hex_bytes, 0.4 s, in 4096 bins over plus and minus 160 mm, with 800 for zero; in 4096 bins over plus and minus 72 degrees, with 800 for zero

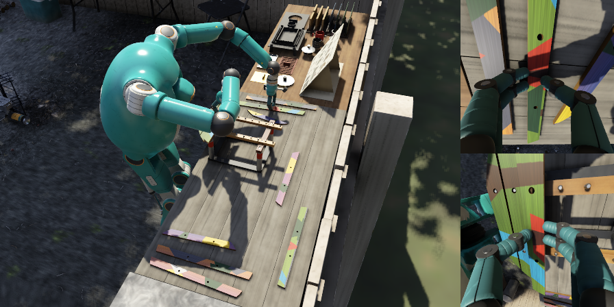R -69 1216 1534, -22 97 9, 91 24 -34, 15, tips 0 -17 143, 12 16 145, -12 16 145. L 185 1395 1841, -2 100 -5, -28 -5 -96, 16, tips 0 13 143, 12 -20 146, -12 -20 146. Base. Camera 2134, -2 69 73, 100 2 0

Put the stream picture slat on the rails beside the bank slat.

804809825800800800FFB800800800800800800800800800800800800800800800FD4800800800800800800800800800800800800
